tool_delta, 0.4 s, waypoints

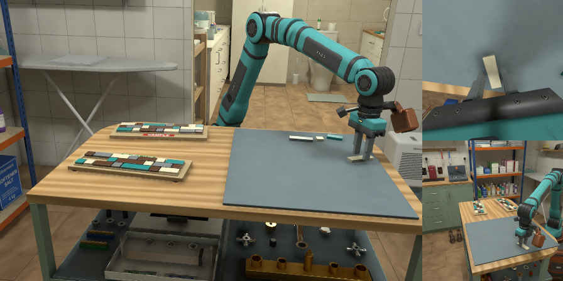R 471 460 1081, -1 100 0, -30 -1 95, 36. Camera 492, 1 37 93, 100 -2 0

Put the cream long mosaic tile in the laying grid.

R500501505500499501500
